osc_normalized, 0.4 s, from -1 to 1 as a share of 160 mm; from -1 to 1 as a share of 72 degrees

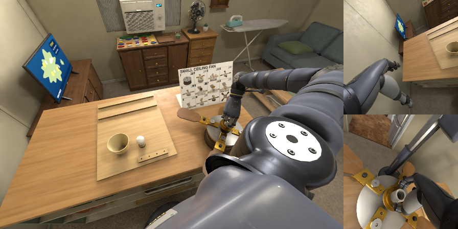R 236 -562 186, 1 0 -100, -54 84 -1, 44, tips 15 17 124, 24 76 126, 6 76 125, -10 40 66, -22 40 59. L 379 332 484, 0 0 -100, -100 0 0, 96, tips 15 12 123, 21 -106 124, 4 -106 125, -13 -107 122, -28 -104 102. Base. Head -40 50. Camera 109 -50 761, 49 -41 -77, -64 -77 0

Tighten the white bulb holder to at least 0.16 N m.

[-0.001, -0.004, 0.004, -0.001, 0.001, 0.623, 0.07, 0.000, 0.000, 0.000, 0.000, 0.000, 0.000, 0.000, 0.000, 0.000, 0.000, 0.000, 0.000, 0.000, 0.000, 0.000, 0.000, 0.000, 0.000, 0.000, 0.000, 0.000, -1.00, 0.000, 0.000, 0.000, 0.000, 0.000, 0.000, 0.000, 0.000, 0.000, 0.000, 0.000, 0.000, 0.000, 0.000, 0.000, 0.000, 0.000, 0.000, 0.000, 0.000]
